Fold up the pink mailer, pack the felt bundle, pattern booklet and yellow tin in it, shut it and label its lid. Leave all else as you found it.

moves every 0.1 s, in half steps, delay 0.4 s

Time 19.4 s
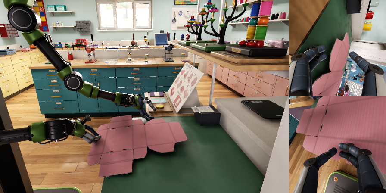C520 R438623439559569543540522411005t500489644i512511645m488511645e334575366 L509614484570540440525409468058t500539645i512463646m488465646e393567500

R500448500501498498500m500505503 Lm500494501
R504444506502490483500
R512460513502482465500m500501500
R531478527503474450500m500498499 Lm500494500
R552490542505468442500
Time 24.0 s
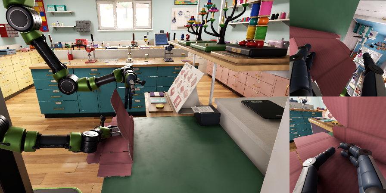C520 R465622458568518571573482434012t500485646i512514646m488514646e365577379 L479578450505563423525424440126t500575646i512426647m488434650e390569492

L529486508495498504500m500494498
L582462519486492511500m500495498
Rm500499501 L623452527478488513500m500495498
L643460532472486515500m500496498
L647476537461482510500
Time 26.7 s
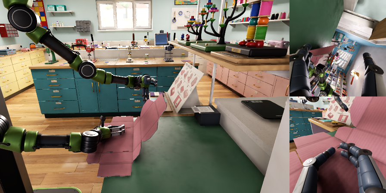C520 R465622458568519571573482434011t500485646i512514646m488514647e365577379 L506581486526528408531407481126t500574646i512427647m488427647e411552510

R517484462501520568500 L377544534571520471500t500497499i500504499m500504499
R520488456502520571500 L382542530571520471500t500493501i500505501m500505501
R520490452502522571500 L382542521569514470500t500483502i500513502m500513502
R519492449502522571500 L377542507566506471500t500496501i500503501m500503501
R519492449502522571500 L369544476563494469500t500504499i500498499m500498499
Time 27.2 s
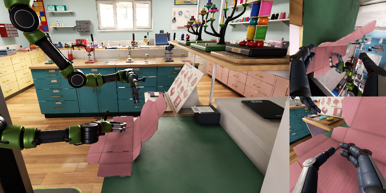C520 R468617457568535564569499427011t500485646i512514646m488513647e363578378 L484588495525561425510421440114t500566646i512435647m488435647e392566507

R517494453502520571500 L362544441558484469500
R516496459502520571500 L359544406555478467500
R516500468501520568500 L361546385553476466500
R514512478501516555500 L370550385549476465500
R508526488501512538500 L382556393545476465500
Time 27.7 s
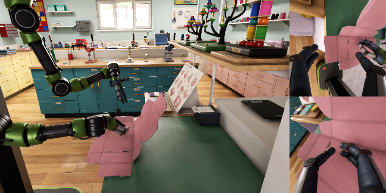C520 R472616448552564556551530419011t500485646i512514646m488514647e368577379 L461598499535583457493457410100t500558647i512441648m488441648e369576496

R504534493 L397566412534480459500
R501534494 L412578426524486452500
R499530493500502504500 L423590439516490447500
R499524493 L452600458511494447500
R497520496499500502500m500505502 L484604478507494452500
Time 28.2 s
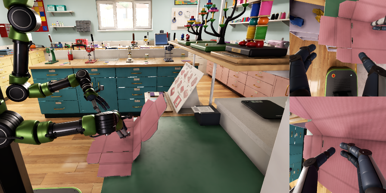C520 R474617441528580552524547415011t500485646i512514646m488514647e378575380 L437608480558581495502492400109t500564646i512437646m488437646e321572478

Rm500508504 L528582498505494464500
Rm500511505 L556550508
Rm500513506 L555520508503498490500
Rm500516507 L537504503
Rm500518507
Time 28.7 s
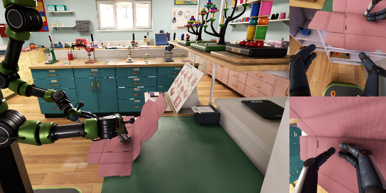C520 R475621440526581552521548415008t500485646i512514646m488506643e380575380 L425624467581558508508502400109t500564646i512437646m488437646e299561496

Rm500520508
Rm500522508
Rm500523508
Rm500525508
Rm500526508
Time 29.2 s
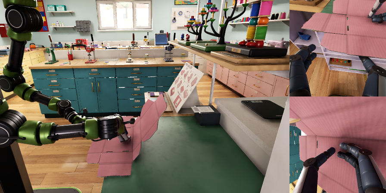C520 R475621440525582552521548415007t500485646i512514646m488505643e380575380 L433630468586550510510503401109t500564646i512437646m488437646e306566494

Rm500528508 L503500499
Rm500529508 L504502497
Rm500530507
Rm500532507 L504502497
Rm500533507
Rm500534507
Rm500535507
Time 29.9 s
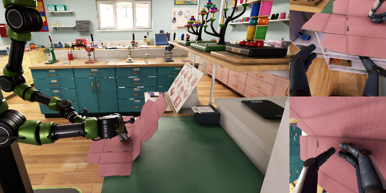C520 R475621440525582552521548415008t500485646i512514646m488507644e380575380 L433630468586550510510503401109t500564646i512437646m488437646e306566494

Rm500536507
Rm500537506 L500494500
Rm500539506 L500472500501500503500
Rm500540506 L502448501500500509500
Rm500540506 L512428499499498520500
Rm500541506 L525420499499498533500
Rm500542506 L543422499500496545500
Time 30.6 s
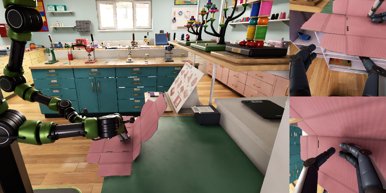C520 R475621440525582552521548415009t500485646i512514646m488509645e380575380 L433630468586550510510503401109t500564646i512437646m488437646e306566495

Rm500542506 L559430503501494555500
Rm500543505 L573444506503490560500
L581458508503490560500
Rm500542505 L586476508503490547500
L584496507503492533500
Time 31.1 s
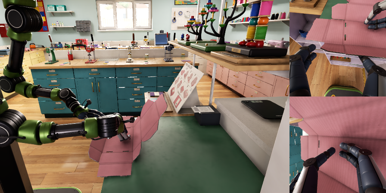C520 R475620440526582552521548415010t500485646i512514646m488510645e380575380 L436617468576564510509504401109t500563646i512437646m488437646e307566493

Rm500542504 L579518504503492517500t500499500
L568534503503494508500
L549532500t500498500
Rm500542504 L524518501
L496498500t500497501
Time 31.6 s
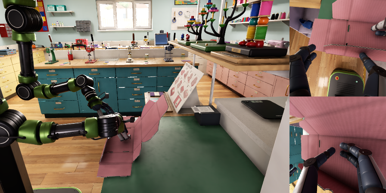C520 R475620440526581552521548415010t500485646i512514646m488512646e380575380 L450612469551585515511511401111t500566645i512437646m488437646e333576488

Rm500538504 L469484500503496499500
L444484501500498491500t500496502
Rm500538504 L424496508496502489500
Rm500538505 L422520525489506504500
L433540544482508522500t500498501
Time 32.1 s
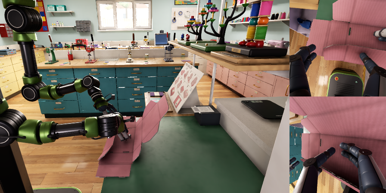C520 R475619440527581552522548415012t500485646i512514646m488516646e381574380 L455614469549586514511510401112t500566644i512437646m488437646e342577487

Rm500537505 L456548561474504538500t500500501
Rm500536505 L474548572470496545500t500501500
L486542585471490548500t500502499
Rm500536505 L491534588474486543500
Rm500536505 L495522567482488531500
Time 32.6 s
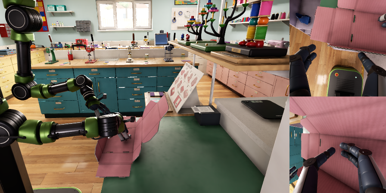C520 R475620440526581552521547415012t500485646i512514646m488515646e381575380 L442616474547588508508504400107t500562646i512437646m488437646e329575486

Rm500535505
hold
hold
hold
Rm500534506 L504498500
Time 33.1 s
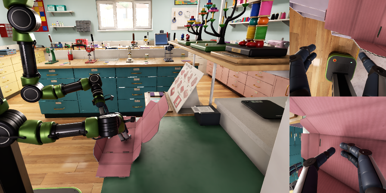C520 R476620440526582552521547415012t500485646i512514646m488514646e380575380 L438623488522597493516489402109t500564645i512437646m488437646e341577483

L528494507503506499500
Rm500533506 L555490515503512499500
L575484511503512499500
L581478499502510501500
L576474478504506502500
L568474458
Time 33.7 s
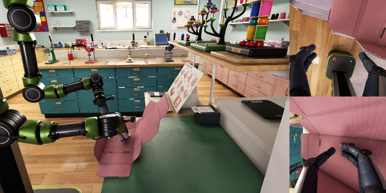C520 R476620440526582552521547414011t500485646i512514646m488514646e381575380 L439623489520598493516489402109t500564645i512437646m488437646e344578483

L554476442504502502500
L536484429504500502500
L516492420503500504500
L494500419503500504500
L474506424503500504500t500502500
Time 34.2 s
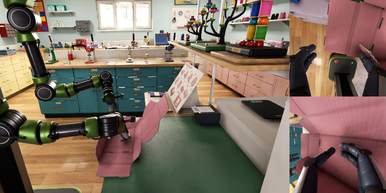C520 R476620440526582552521547414011t500485646i512514646m488513646e380575380 L453620489519598493510491401109t500563646i512437646m488437646e358578488

L458512436
L462512456502500501500
L480506481
L514496512498500499500
L544486542496500498500
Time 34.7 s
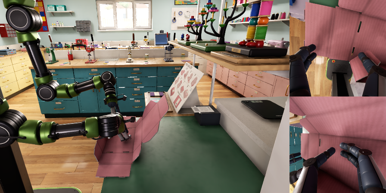C520 R476620440526582552521547414011t500485646i512514646m488513646e380575380 L457618474517598496510494401109t500563646i512437646m488437646e361577487

L554482570
Rm500535505 L550482591497500496500
L535488603497500496500
L524492607496498498500t500499500
L516494591498490517500
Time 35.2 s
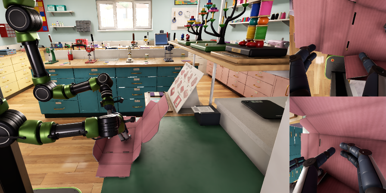C520 R476620440526582552521547415011t500485646i512514646m488513646e381575380 L455619471517599496510494401110t500565646i512437646m488437646e359578486

L516496571500480540500
L524498550501474559500
L530498538503472564500
L527498523502478548500
hold
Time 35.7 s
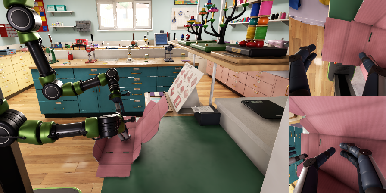C520 R476620440526582552521547414011t500485646i512514646m488513646e380575380 L462616490517598493511492401109t500564646i512437646m488437646e368576490

L505498503
hold
hold
hold
L523502507501490521500
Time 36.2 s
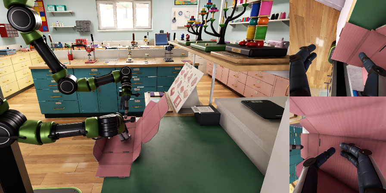C520 R476620440526582552521547414011t500485646i512514646m488513646e380575380 L466616497484598494528499404109t500564646i512437646m488437646e387570495

L544504515500482540500
L571506520501478550500
L585510518501480547500
L586512512502486532500
L579514504
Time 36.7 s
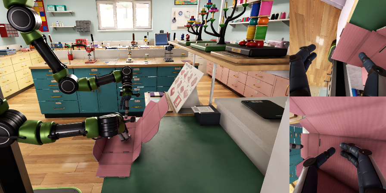C520 R476620440526582552521547414011t500485646i512514646m488513646e380575380 L466616498481598494529500404109t500564646i512437646m488437646e389570496

L568516490501496507500
L548514455
L526510423
L495502426503498495500
L471492452505498489500
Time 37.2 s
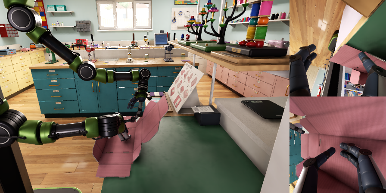C520 R476620440526582551521547414011t500485646i512514646m488513646e380575380 L481618501456589490539510409109t500564646i512437646m488437646e416550502

L454482481507496486500
L442474486509494482500
L434464475511494479500
L434460453512492477500
L442462433513492475500
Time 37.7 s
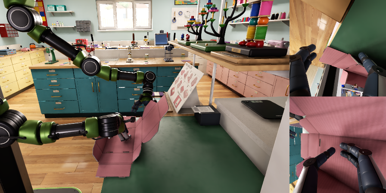C520 R476620440526582552521547414011t500485646i512514646m488513646e380575380 L486620491457590491540511409109t500564646i512437646m488437646e420547498

L459474417514492473500t500501499
L479490409514490473500
L499508410514490473500
L520524416512490472500t500502500
L526528435509492478500
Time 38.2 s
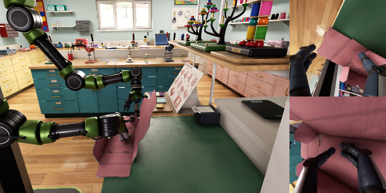C520 R476620440526582552521547414011t500485646i512514646m488513646e380575380 L475613485470595496546511412109t500563646i512437646m488437646e398565492

Lt500503500
L504502493501500498500
L480482526495504511500
L470470554490508520500
L474472577487510525500
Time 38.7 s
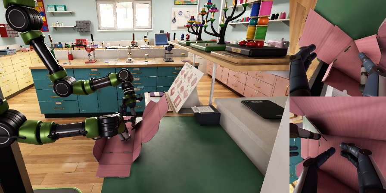C520 R476620440526582552521547414011t500485646i512514646m488513646e380575380 L475615469488599504554510416109t500563645i512437646m488437646e387571485

L487482592488510528500
Rm500535505 L501494599488510528500t500499500
L508500585491508522500
L508502556493504514500
L504500527496502507500
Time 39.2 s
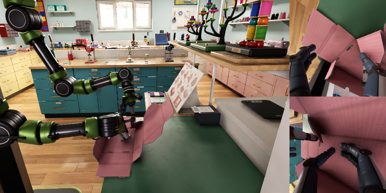C520 R476620440526582552521547415011t500485646i512514646m488513646e380575380 L473612473483598501551510415111t500566645i512437646m488437646e388570486

hold
hold
hold
hold
L503506499502514479500t500495500i500506500m500505500
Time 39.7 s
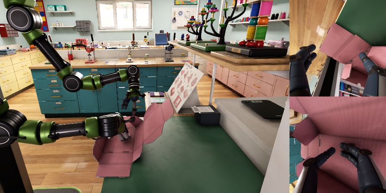C520 R476620440526582552521547414011t500485646i512514646m488513646e380575380 L473612487470595496546511412110t500564645i512437646m488437646e397566493

L504510502503528454500t500488500i500512500m500512500
L496512507503540437500t500488500i500513500m500512500
L484510514503546428500t500488500i500512500m500512500
L468510519504546426500i500504500m500504500
L453512521504546426500t500492500i500506500m500506500
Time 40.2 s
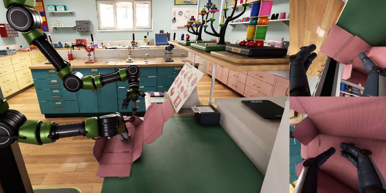C520 R476620440526582552521547414011t500485646i512514646m488513646e380575380 L474612488473596497543509410105t500562645i512440646m488439646e397566493

L441512519500542428500t500497500
L427516517496536433500t500496500i500505500m500505500
L387528514483520449500t500491500i500507500m500507500
L356546514469506464500t500482498i500513499m500513499
L363574513463494475500t500497500i500503500m500503500
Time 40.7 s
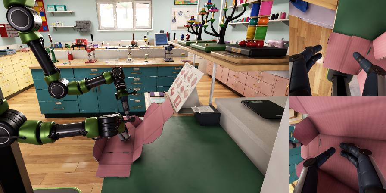C520 R476620440526582552521547415011t500485646i512514646m488513646e380575380 L470615491521598500516497401077t500547645i512453646m488452646e375575491

L401596510467490477500t500505500i500497500m500498500
L465590507482488469500
L513564505498488465500
L534510499503490472500
L531464491502498487500
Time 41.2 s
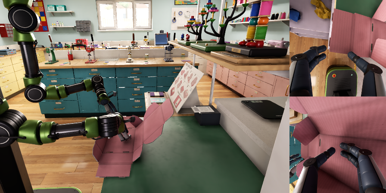C520 R476620440526582552521547415011t500485646i512514646m488514646e381575380 L448623494549585484503479402056t500536645i512463646m488462646e345578483

L525432477501516498500
L525422463500532504500
L539426450497540510500t500503500
L553436440495540515500t500506500
L555454427497526523500t500507500
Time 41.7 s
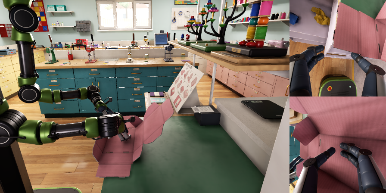C520 R476620440526582552521547414011t500485646i512514646m488514646e380575380 L449629494564575483504475403067t500542645i512457646m488458646e339577479

L551468423502512528500
Rm500533505 L534482439504502522500t500504500
L514490469t500503500
L486504515504498497500t500502501
L463516551505498487500
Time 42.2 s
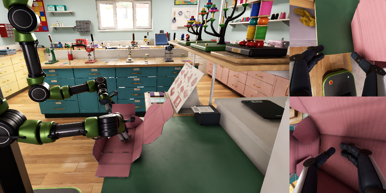C520 R476620440526582552521547414012t500485646i512514646m488514646e381575380 L457616483552579468485472405069t500544645i512457646m488458646e349578485

L430524563514492482500
R488522501m500533505 L409524555523486485500
R489512504 L416498524t500499500
R490498506m500532506 L437470497513492502500
R490482506 L457446478502498505500t500498499
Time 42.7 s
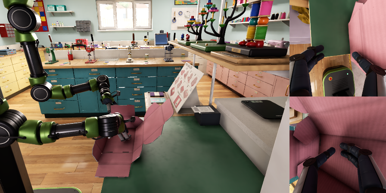C520 R476620440526582552521547414012t500485646i512514646m488514646e380575380 L457616482549582471486474404072t500546646i512457646m488458646e352578486

R492470503m500529505 L467440472497502510500
R494474499m500525503 L478454477
Rm500516501 L485472486t500499500
Rm500506500
Rm500498499
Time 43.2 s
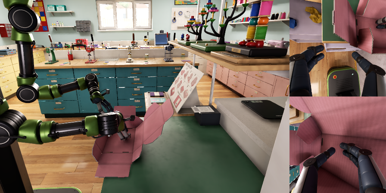C520 R475618441525582552521547415016t500485646i512514646m488523650e380575380 L443613486553583481491484402070t500545646i512457646m488458646e337577480

R497498501m500492499
Rm500483497
Rm500480496
Rm500482496
Rm500489497
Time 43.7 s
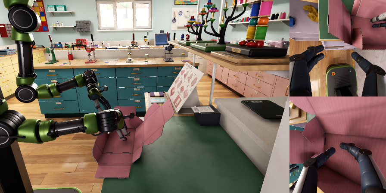C520 R475615441525582552521547414023t500485646i512514646m488538652e379575380 L441609483551584480490482402069t500544645i512457646m488458646e335576479

L497500501
hold
hold
hold
R498498499 L496498498
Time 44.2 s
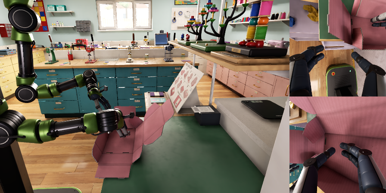C520 R474615441525582552521547415012t500485646i512514646m488516647e379575380 L441609483551584480490482402069t500544645i512457646m488458646e335576479

R498488499e500488500 L498488499e500488500
R498472499e500472500 L498472499e500472500
R498456499e500456500 L498456499e502456501
R498448499e502446501 L498448499e500448500
R498454499e502452501 L498454499e500452500
R498470499 L498470499
hold
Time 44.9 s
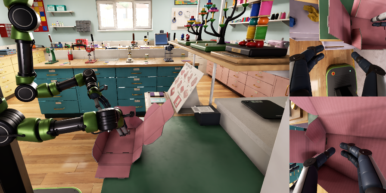C520 R475613441525582552521547415012t500485646i512514646m488515647e379574380 L441606483551584480490482402069t500544645i512457646m488458646e335575479

hold
hold
R470508458490510497500t500496500i500504500m500503500 L516490450493506505500t500496500i500504500m500504500
R441514414479520496500t500487500i500513500m500512500 L537484400485512512500t500488500i500512500m500512500
R421502377471522499500t500479500i500521500m500520500 L557484365477516515500t500488500i500512500
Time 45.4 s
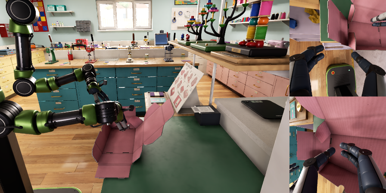C520 R474606441525582552521547415012t500485646i512514646m488515647e379566380 L441600483551584480490482402069t500544645i512457646m488458646e335567479

R423478364469520504500t500474500i500526500m500526500 L567490359473518513500t500488500i500512500m500512500
R428456363469514509500t500472500i500528500m500528500 L579498367470518511500t500488500i500512500m500512500
R430450364467512512500t500472500i500529500m500529500 L592506376469516509500t500488500i500512500m500512500
R418464362469510513500t500477499i500524499m500524499 L603520386472512506500t500488500i500512500m500512500
R403482363469508513500t500486499i500515499m500515499 L602536397479510503500m500508500
R392504369470508514500 L578568416487506500500t500493498i500505499m500505499
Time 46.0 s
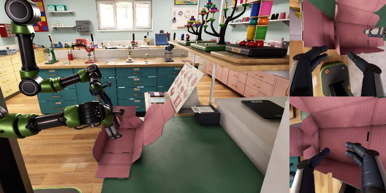C520 R465607426531587539513537408047t500467646i512531647m488531647e365568377 L448598467544584469485472405047t500532645i512468646m488468646e343568484

R392522382473508513500 L549594435491504500500t500497500i500502500m500502500
R408556411480512512500i500501500 L523604460t500495498i500504499m500504499
R432586439488516510500 L508596479t500488495i500510497m500510497
R461604462496518507500 L504576497t500500501i500500501m500500501
R483602476501516503500 L499554506t500494499i500504499m500504499
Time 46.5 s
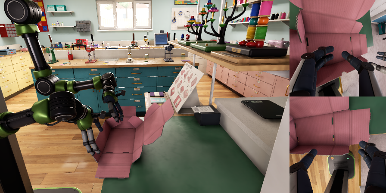C520 R449601398526595518504518402108t500437645i512562646m488562647e351569376 L467603444536580452479456412018t500518645i512482646m488482646e363568486

R512578486 L501532507t500506503i500497502m500497502
R532552494502506501500 Li500499501
R535526498 L496512500500500500500t500505502m500493504
R525512499 Lm500490505
Lm500488505
